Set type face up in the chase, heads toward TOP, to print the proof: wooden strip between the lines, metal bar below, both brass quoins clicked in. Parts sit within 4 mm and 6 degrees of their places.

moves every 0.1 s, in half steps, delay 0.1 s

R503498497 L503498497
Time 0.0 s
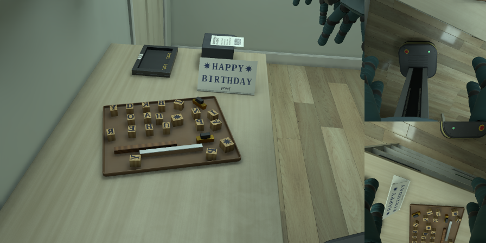C538 R585584473500600500525500403112t519434631i519566631m481566631r481434631e645546518 L577576396500600500475500597112t519566631i519434631m481434631r481566631e621534335

B500498503
B500493511
R503500500 L503500500 B500486522
B500478533
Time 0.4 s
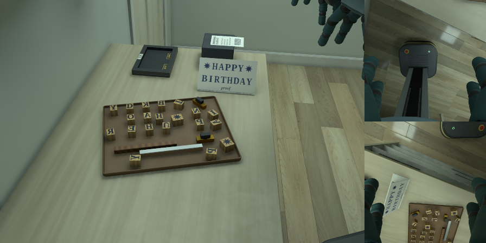C538 R583584473500600500527500404112t519434631i519566631m481566631r481434631e643546518 L577575395500600500473500596112t519566631i519434631m481434631r481566631e622534335

B500472544
B500466553
B501461560
B502457567
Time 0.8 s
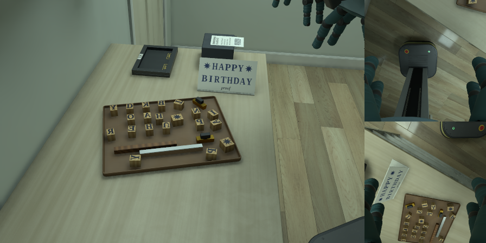C538 R569584471500600500542500409112t519434631i519566631m481566631r481434631e619546526 L575575393500600500457500591112t519566631i519434631m481434631r481566631e629535342

B502454573
B502451576
B502450578
R503498500 B502449579
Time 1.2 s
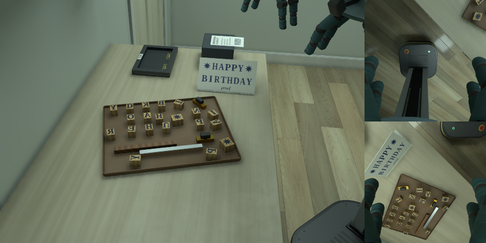C538 R549584464500600500562500421112t519434631i519566631m481566631r481434631e585546528 L572576390500600500438500578112t519566631i519434631m481434631r481566631e637535351

B502450578
B502452575
B502455570
B502459564
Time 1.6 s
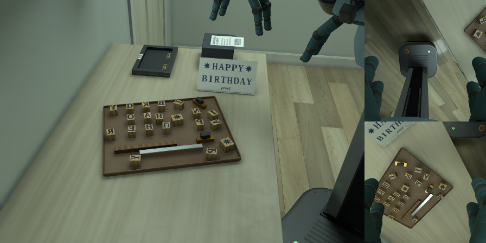C538 R531584452500600500578500437112t519434631i519566631m481566631r481434631e552546523 L571576385500600500422500562112t519566631i519434631m481434631r481566631e643535363

B501463557
B500469549
B500475540
B500482529
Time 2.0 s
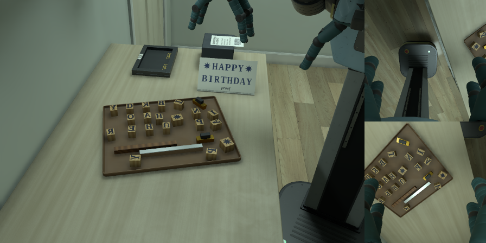C538 R521584443501600500586500449112t519434631i519566631m481566631r481434631e535546517 L570576383500600500414500551112t519566631i519434631m481434631r481566631e645534369

B500488518
B500495508
hold
hold
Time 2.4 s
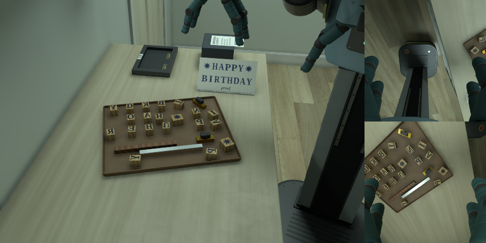C538 R519584440500600500588500453112t519434631i519566631m481566631r481434631e526546514 L570576381500600500412500547112t519566631i519434631m481434631r481566631e646534373

hold
hold
hold
R493500501504484499500e496496493
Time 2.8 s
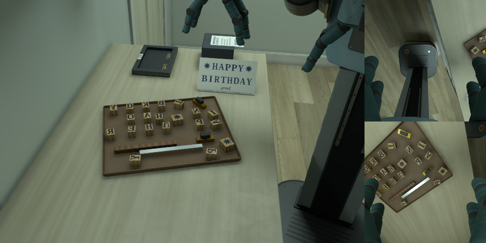C538 R519584440500600500588500453112t519434631i519566631m481566631r481434631e527546514 L571575381500600500412500547112t519566631i519434631m481434631r481566631e646534373

R486500502507468499500e498488489
R476502504511452498500e496482481
R469504505513440496500e501472477
R462504503516430496500e504460472
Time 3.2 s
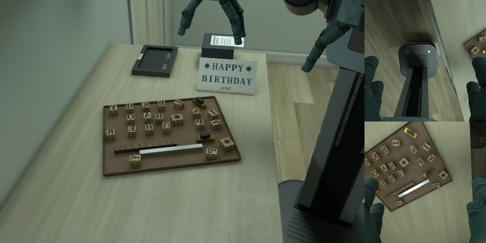C538 R516585440501600504595500469112t519434631i519566631m481566631r481434631e526545512 L571576381500600500412500547112t519566631i519434631m481434631r481566631e646534373

R458506502518422499500e500464467
R455506499520414501500e500462465
R452506499521408505500e494474464
R451506497521404508500e494478467
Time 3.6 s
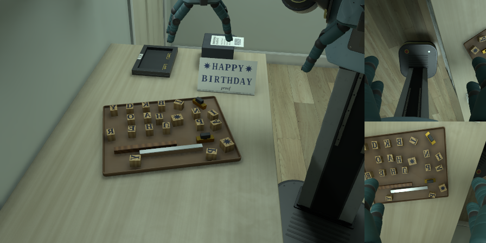C538 R509586440499599514599500512112t519434631i519566631m481566631r481434631e526539508 L571576381500600500412500547112t519566631i519434631m481434631r481566631e646534373

R451506497521402511500e499478473
R451508494521400513500e501486483
R453506494518398516500
R455506493516398517500
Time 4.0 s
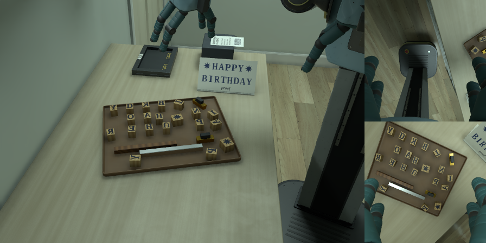C538 R499587440481596521575500566112t519434631i519566631m481566631r481434631e526536503 L571576381500600500412500547112t519566631i519434631m481434631r481566631e646534373

R458506493514400520500
R462506495511406520500
R466506493509412522500
R470506495505418520500
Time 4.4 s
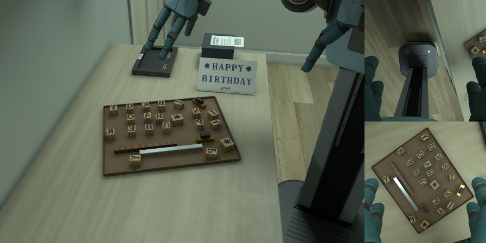C538 R492588438465593514536500593112t519434631i519566631m481566631r481434631e525539506 L571576381500600500412500547112t519566631i519434631m481434631r481566631e646535373

R473506495504424519500
R477504496502434517500
R482502498500444514500
R490500498500462511500
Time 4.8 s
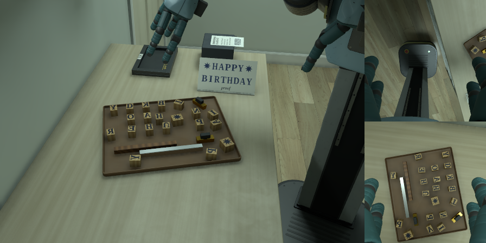C538 R487589437453588498496500600112t519434631i519566631m481566631r481434631e527543512 L571576381500600500412500547112t519566631i519434631m481434631r481566631e646535373

R497500500
hold
hold
hold
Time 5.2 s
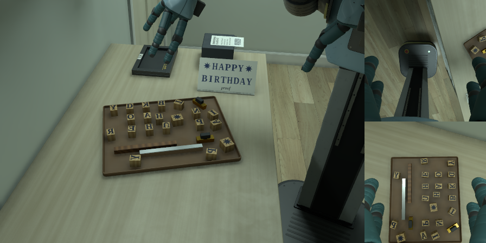C538 R486590437450586492484500599112t519434631i519566631m481566631r481434631e530544516 L571576381500600500412500547112t519566631i519434631m481434631r481566631e646535373

hold
hold
hold
R506496503
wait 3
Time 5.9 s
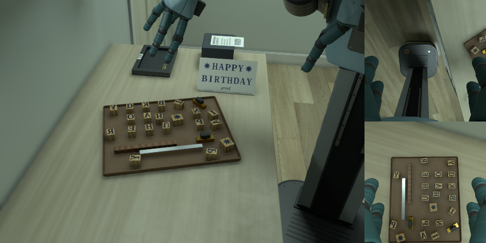C538 R486589437450587492484500599112t519434631i519566631m481566631r481434631e530544516 L571576381500600500412500547112t519566631i519434631m481434631r481566631e646535373

hold
R500508497499500499500t500512500i500488500m500488500r500512500
R499518493
R495530489t500511500i500489500m500489500r500511500
R493536487501500499500t500510499i500490499m500490499r500510499
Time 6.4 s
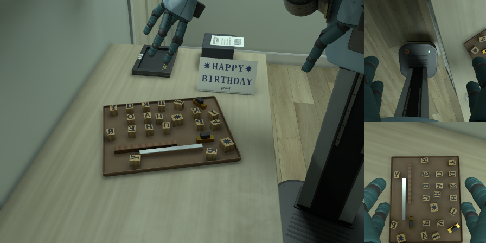C538 R486591436451587492484500599095t519445631i519556632m481556632r481444632e530544516 L571576381500600500412500547112t519566631i519434631m481434631r481566631e646535373

R493542484t500511500i500490500m500490500r500510500
R492546483500500497500t500511500i500489500m500489500r500511500
R491552481t500512500i500489500m500489500r500511500
R489556480500500497500t500511500i500489500m500489500r500511500
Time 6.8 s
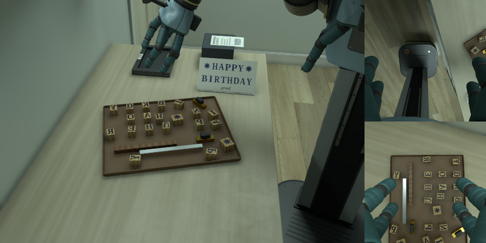C538 R484598434452587492484500599070t519458631i519544631m481544631r481456631e526546513 L571576381500600500412500547112t519566631i519434631m481434631r481566631e646535373

R488558478t500512500i500489500m500489500r500511500
R488560478500500497500t500512500i500488500m500488500r500512500
R487564477t500512500i500488500m500488500r500512500
R487564477500500497500t500512500i500488500m500488500r500512500
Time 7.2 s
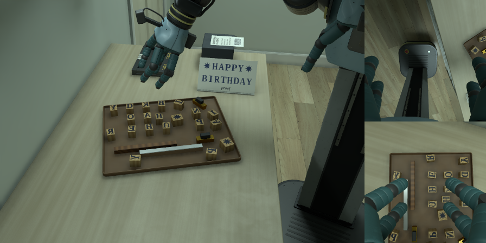C538 R482608430454588493484500599042t519473631i519531632m481531632r481469632e522550510 L571576381500600500412500547112t519566631i519434631m481434631r481566631e646535373

R487566477t500506500i500488500m500488500r500512500
R487566477500500497500t500504500i500494500m500494500r500506500
R487566477t500502499i500498499m500497499r500503499
R487564477500500497500t500506498i500493497m500493497r500507497
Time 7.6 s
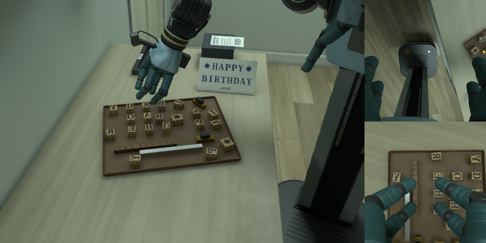C538 R479619426455589493484500599022t519482631i519520632m481520632r481480632e517556505 L571576381500600500412500547112t519566631i519434631m481434631r481566631e646534373

R488562478500500497500t500501500i500498500m500498500r500502500
R488560478t500499501
R489556480499498499500i500501501m500501501r500499501
R489554483500500497500
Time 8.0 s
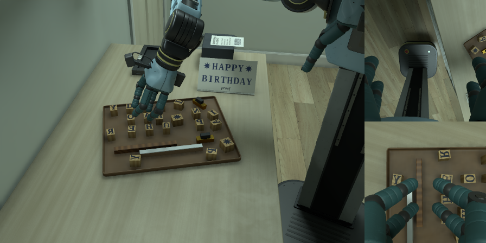C538 R477629422457590493484500599018t519483631i519517631m481517631r481483631e513566502 L571576381500600500412500547112t519566631i519434631m481434631r481566631e646534373

R491548484
R491544484
R492540486
R495534489500500500500
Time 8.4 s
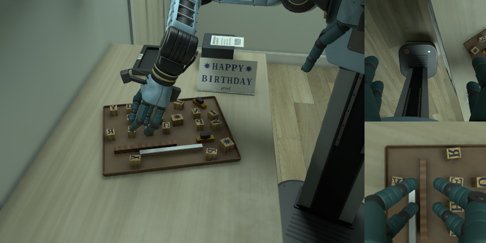C538 R475637420458590493484500599019t519483631i519518631m481517631r481483631e511576499 L571576381500600500412500547112t519566631i519434631m481434631r481566631e646534373

R499522493
hold
R501502499
hold
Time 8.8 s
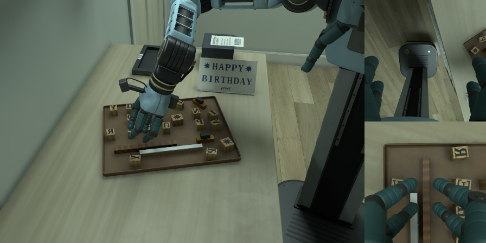C538 R474640418458591493484500599019t519483631i519518631m481517631r481483631e511581497 L571576381500600500412500547112t519566631i519434631m481434631r481566631e646534373

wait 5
R501496501
hold
hold
R489504500502500484500
R479510498505500468500
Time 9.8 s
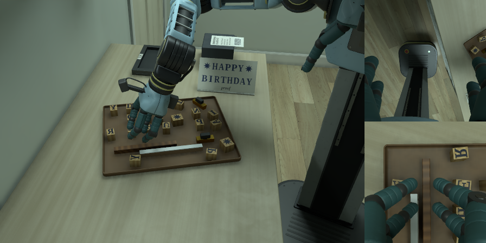C538 R474640418458591493484500599019t519483631i519518631m481517631r481483631e511582497 L571576381500600500412500547112t519566631i519434631m481434631r481566631e646534373

R470516498507500455500
R469518496507500449500
R469520496507500449500
R473520495506500451500
